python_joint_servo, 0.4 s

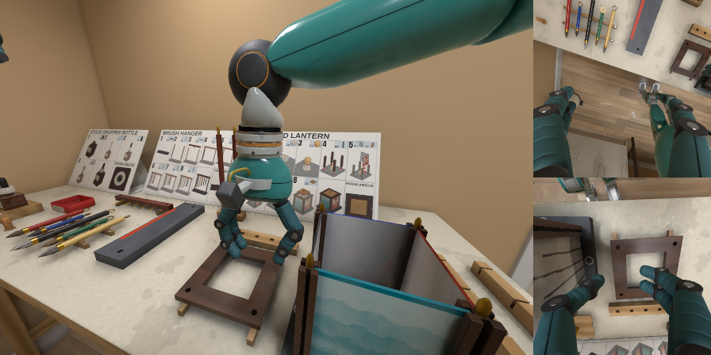R joints 102 28 -90 91 94 -72 6, 428 38 107, 0 3 -100, 24 97 2, 48, tips 0 -33 145, 12 32 146, -12 32 147. L joints 97 93 -61 94 -72 110 -62, 416 419 376, -1 0 -100, 1 -100 0, 126, tips 0 75 145, 12 -74 147, -12 -74 147. Torso joints 473. Base. Camera 201 7 291, 95 7 -29, 8 -100 0
right.servo_j([1.778, 0.494, -1.565, 1.584, 1.641, -1.264, 0.112])
right.gripper.move(0.048)
right.move_thumb(0.000, -0.033, 0.145)
right.move_index(0.012, 0.032, 0.146)
right.move_middle(-0.012, 0.032, 0.147)
left.servo_j([1.695, 1.626, -1.058, 1.633, -1.260, 1.921, -1.082])
left.gripper.move(0.126)
left.move_thumb(0.000, 0.075, 0.145)
left.move_index(0.012, -0.074, 0.147)
left.move_middle(-0.012, -0.074, 0.147)
torso.move(0.473)
base.move(0.000, 0.000, 0.000)

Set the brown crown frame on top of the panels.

right.servo_j([1.716, 0.455, -1.596, 1.466, 1.608, -1.249, 0.012])
right.move_middle(-0.012, 0.032, 0.146)
